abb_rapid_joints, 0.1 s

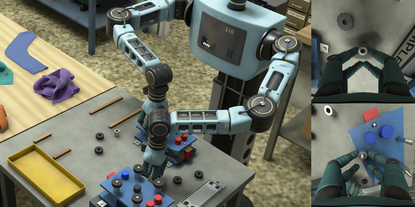R joints 86 17 -96 94 -94 83 97, 438 -2 91, 0 0 -100, -94 34 0, 19, tips 19 -18 131, 19 17 131, -19 18 131, -19 -17 131. L joints 70 22 -80 69 -108 85 66, 552 113 27, -1 0 -100, 94 34 -1, 13, tips 18 14 131, 19 -16 131, -19 -7 128, -19 7 128. Torso joints 744. Base. Camera 1442 819 1125, -63 -52 -58, -68 73 9
T_ROB_R: MoveAbsJ [86.2,17.2,-96.1,94.0,-94.4,82.8,97.3], vmax, fine, tool0;
T_ROB_R: g_MoveTo 18.8;
T_ROB_R: Set_thumb [18.6,-17.6,131.0];
T_ROB_R: Set_index [18.6,17.4,131.2];
T_ROB_R: Set_middle [-18.6,18.0,130.7];
T_ROB_R: Set_ring [-18.6,-17.2,131.1];
T_ROB_L: MoveAbsJ [69.8,21.9,-80.4,68.6,-107.8,84.7,65.9], vmax, fine, tool0;
T_ROB_L: g_MoveTo 13.3;
T_ROB_L: Set_thumb [18.2,13.9,131.1];
T_ROB_L: Set_index [18.6,-15.6,130.7];
T_ROB_L: Set_middle [-18.6,-6.9,127.8];
T_ROB_L: Set_ring [-18.6,6.9,127.8];
Set_torso [744.1];
Set_base [0.0,0.0,0.0];

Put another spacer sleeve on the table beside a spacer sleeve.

T_ROB_R: MoveAbsJ [86.3,17.1,-96.0,93.7,-94.3,83.0,97.1], vmax, fine, tool0;
T_ROB_R: g_MoveTo 12.4;
T_ROB_R: Set_thumb [18.6,-13.8,130.9];
T_ROB_R: Set_index [18.6,14.1,131.2];
T_ROB_R: Set_middle [-18.6,14.9,130.7];
T_ROB_R: Set_ring [-18.6,-13.8,131.2];
T_ROB_L: MoveAbsJ [69.4,21.8,-80.7,68.4,-108.2,84.0,65.8], vmax, fine, tool0;
T_ROB_L: g_MoveTo 0.0;
T_ROB_L: Set_thumb [18.2,10.4,129.6];
T_ROB_L: Set_index [18.6,-9.6,128.7];
T_ROB_L: Set_middle [-18.6,-5.3,126.8];
T_ROB_L: Set_ring [-18.6,5.4,127.0];
Set_base [-0.1,0.1,0.0];
